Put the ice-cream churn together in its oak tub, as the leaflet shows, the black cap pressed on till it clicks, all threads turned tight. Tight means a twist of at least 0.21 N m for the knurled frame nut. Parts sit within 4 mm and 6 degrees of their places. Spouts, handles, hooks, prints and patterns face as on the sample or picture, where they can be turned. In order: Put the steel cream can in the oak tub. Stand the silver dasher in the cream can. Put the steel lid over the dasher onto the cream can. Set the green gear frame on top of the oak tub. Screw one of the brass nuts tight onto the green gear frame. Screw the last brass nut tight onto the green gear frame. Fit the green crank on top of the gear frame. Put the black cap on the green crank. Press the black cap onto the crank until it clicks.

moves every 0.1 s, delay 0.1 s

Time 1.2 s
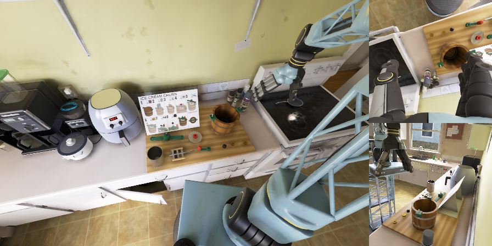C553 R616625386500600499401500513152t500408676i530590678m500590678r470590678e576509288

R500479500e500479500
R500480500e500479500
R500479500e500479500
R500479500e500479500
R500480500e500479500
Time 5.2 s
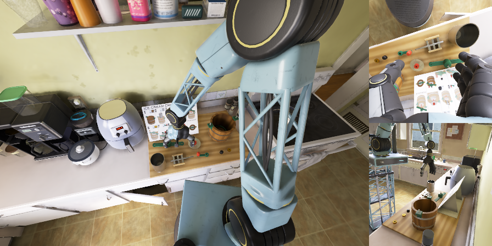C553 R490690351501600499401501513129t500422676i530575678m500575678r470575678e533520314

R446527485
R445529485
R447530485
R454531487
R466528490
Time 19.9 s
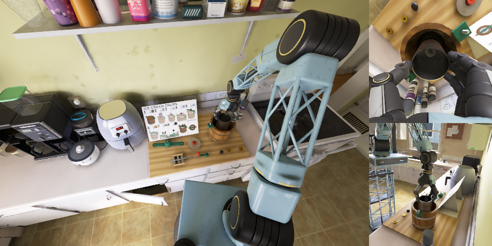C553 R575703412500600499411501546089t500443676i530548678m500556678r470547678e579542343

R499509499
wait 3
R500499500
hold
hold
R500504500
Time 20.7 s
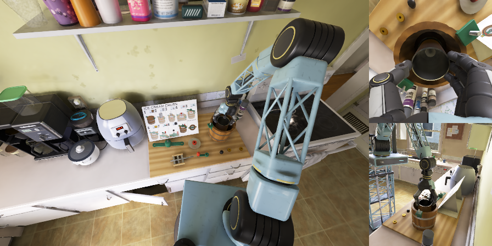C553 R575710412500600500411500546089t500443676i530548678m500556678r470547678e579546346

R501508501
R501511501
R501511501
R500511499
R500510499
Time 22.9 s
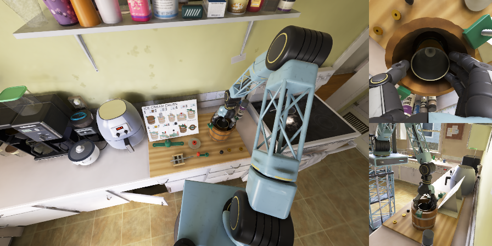C553 R575718413500600500411500546101t500436676i530551677m500560678r470549677e580551351

hold
Ri500502500
R500499500i500501500r500501500
R500495500
R500489500
R500478499
R500469500
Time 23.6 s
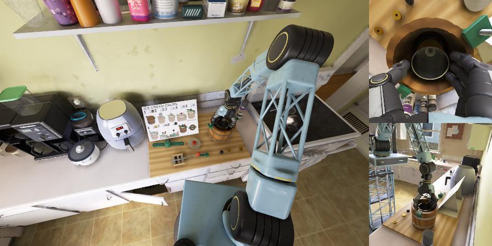C553 R575716413500600500411500546100t500437676i530554678m500560678r470552678e580550349

R500464500
R500465500
R500473500
R500483500
R500493500
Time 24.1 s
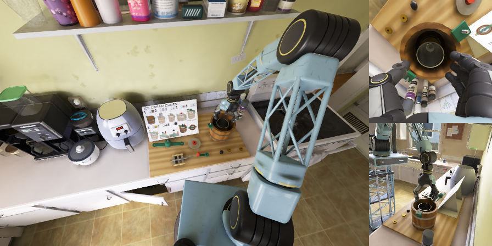C553 R575700413500600500411500546100t500437676i530554678m500560678r470553678e579540341

hold
R500500500
hold
Ri500501500m500501500
Rt500496501i500510501m500505501r500510501
Rt500489503i500531499m500511502r500531499
Rt500476502i500550492m500522502r500558488
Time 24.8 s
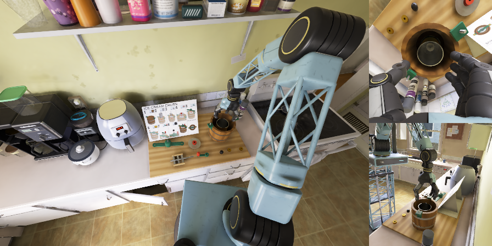C553 R575698413500600500411500546101t500436676i530556678m500561678r470554678e579539340

Rt500474499i500549486m500521500r500551486
Ri500538483r500539483
Rt500491498i500523486m500510498r500521486
Rt500496499i500515489r500513490
Ri500507494
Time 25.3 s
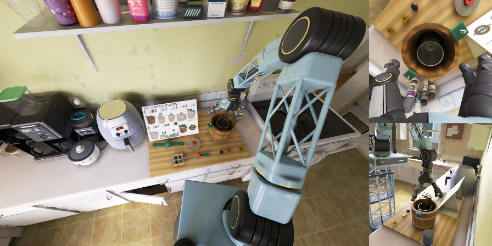C553 R575698413500600500411500546152t500409676i530618663m500586679r470618663e579539340

R500499500t500501500m500498500
R499493499501499500500t500505500m500493500
R496487496501496500500t500509500m500490500
R485487485503484500500t500510500m500490500
R472492474506472499500t500510500m500490500
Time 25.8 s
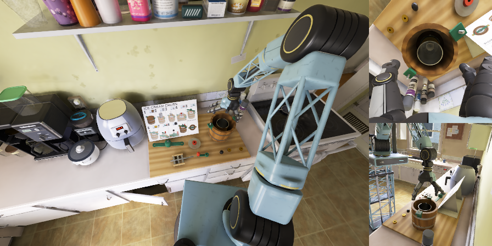C553 R574695412500600501410500544147t500413677i530623659m500583678r470624657e579537337

R463499465508462500500t500509500m500490500
R458504460509457501500t500507499m500489500
R459508459509455503500t500506499m500489500
R458509460508454505500t500506499m500489500
R458510460507454506500t500507500m500489500
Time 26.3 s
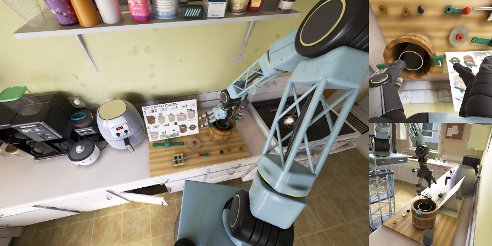C553 R556695395494599514402497479119t500425676i530623659m500567678r470624657e580529327

R459510461506455507500t500508500m500489500
R461510463505456508500t500509500m500488500
R462510465503458509500t500509500m500488500
R465510468502461509500t500509500m500488500
R467511471500463509500t500509500m500488500
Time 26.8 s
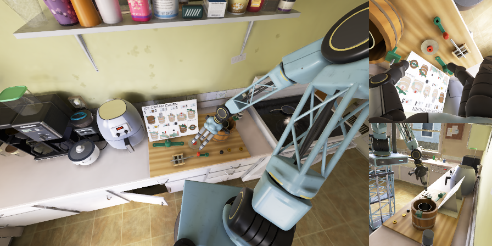C553 R535700375472596510448494415092t500435676i530623659m500551678r470625657e599535327

R468515474500465508500t500509500m500488500e546551522
R471526477499469508500t500510500m500488500e531554530
R473535479498472507500t500510500m500488500e520558536
R478545482498478505500t500510500m500489500e511561539
R485555487499484503500t500511500m500494500e497559541
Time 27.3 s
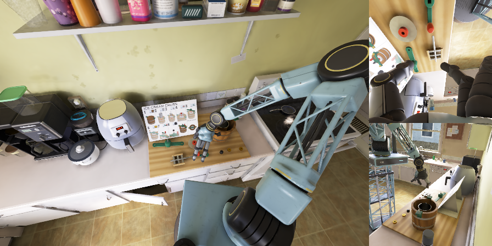C553 R518710361460591489507491401062t500448676i530623659m500534678r470625657e617560340

R491560492499491502500t500511500m500496500e488551538
R496558497t500512500
R500544499t500512500
R501529499
R501515500t500505499i500501499m500492498r500498502
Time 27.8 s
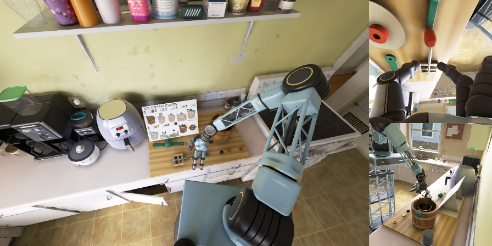C553 R514738357458589481523490403040t500463676i530623659m500527678r470625657e613586357

Ri500502498m500500499r500501500
Rt500504500m500501500
Rt500504500i500503497
hold
hold
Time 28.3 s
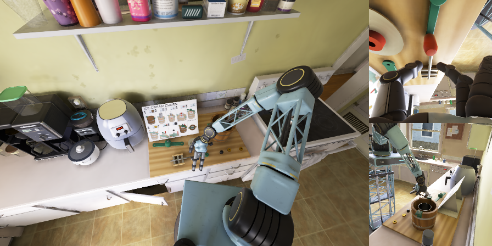C553 R514742357459589481522490403033t500469676i530622659m500526678r470625657e611587359

hold
R502503499t500502500i500503497m500498500
R504508499500499500500t500505500m500495500
R503513499
R502515499t500505500i500503497m500495500
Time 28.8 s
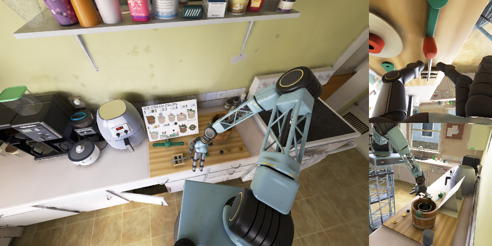C553 R515744357459589481523490403027t500473676i530622660m500524678r470624658e611588360

R501512500t500505500m500495500
R500508500t500505500m500495500
R500504500t500505500m500495500
Rt500505500m500495500
Rt500505500m500495500
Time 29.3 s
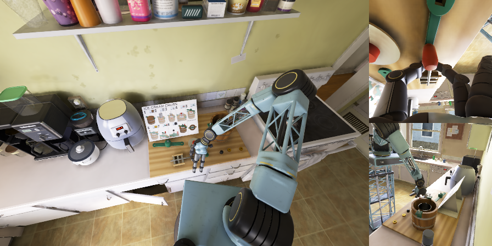C553 R515749356459589481523490403013t500480676i530621660m500517678r470624658e610593362

Rt500505500m500495500
Rt500505500m500495500
Rt500503498i500503497m500493497r500500499
Rt500511495i500500499m500480491r500497503
Rt500519490i500497503m500469482r500494505
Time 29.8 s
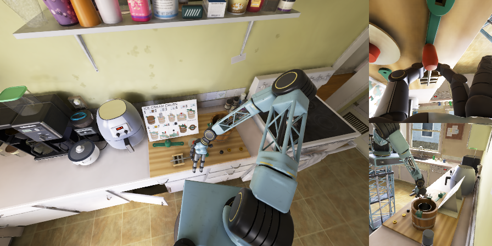C553 R515749356459589481523490403006t500484676i530620661m500513678r470623659e610592362

Rt500521490i500494505m500468482r500492506
Rt500521490i500494505m500468482r500491507
Ri500493505r500492506
Ri500494504r500492505
Ri500496503r500493505
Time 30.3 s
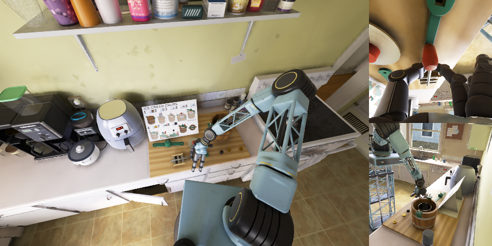C553 R515749356459589481523490403003t500485675i530611668m500511677r470612668e610592362

Ri500495503r500494504
R500499500500500499500r500494503
R499494500501500497500i500498501r500499500
R496488499501500493500i500497501r500499500
R493480498502500489500i500497502r500496502e442452505
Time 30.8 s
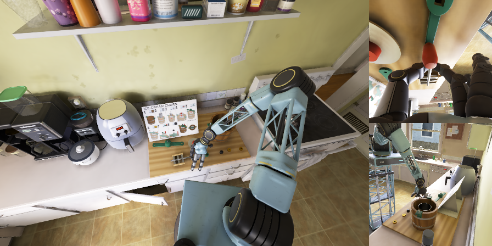C553 R515747356461590482523490403003t500485675i530606671m500511677r470604672e607590362

R491475498503500486500i500496502e433447500
R490472498503500485500i500495502r500495503e433449494
R488473498503500485500i500498501r500496502e434454490
R486473497503500485500i500497501e435458487
R484473497503500484500i500496502r500499500e439464485
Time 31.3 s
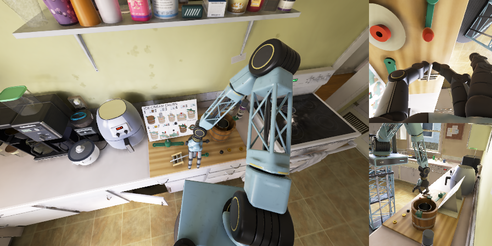C553 R511735356484598487520490403003t500485675i530600674m500511677r470598675e575565361

R481472496503500483500i500496501r500499500e442470483
R479473495503500481500i500496501r500498500e442477483
R477473494504500480500e443482483
R474473494504500479500e443488484
R472473494504500478500
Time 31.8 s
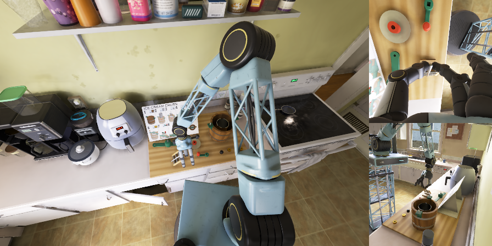C553 R502721354516599494517491402003t500485675i530595676m500511677r470595676e545550352

R473468494504499479500
R480456495503500484500
R491444498501501489500
R506438506500505494500
R520440515499509495500
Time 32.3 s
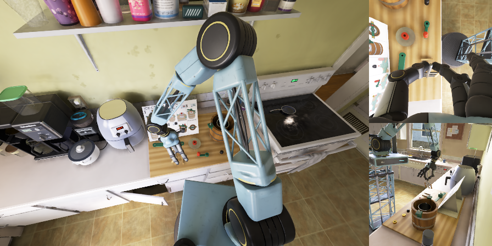C553 R493699352543590498513492401003t500485675i530595676m500511677r470595676e527542342

R533449526497515494500
R543459534496520493500
R550468539495523492500
R553473541495524491500
R554476541495525491500
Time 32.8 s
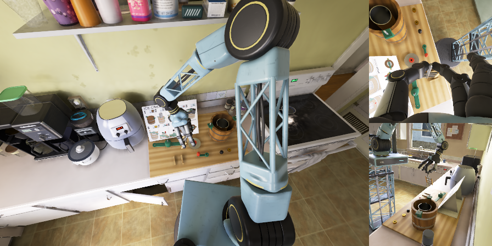C553 R512676367549585480481487403003t500485675i530595676m500511677r470595676e541532334

R554477542494525492500
R555477542493525493500
R556477542493525493500
R556477541493525493500
R556477541493525494500
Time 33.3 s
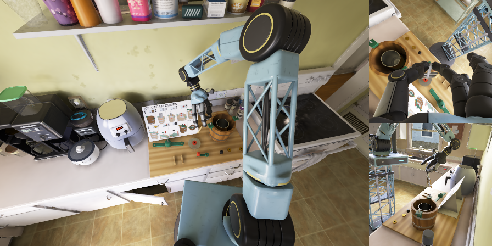C553 R539663387543575450439483422003t500485675i530595676m500511677r470595676e554538342

R557477541492525495500
R558480540492525495500
R557487539492525496500
R554498537492524496500
R547521531492520497500
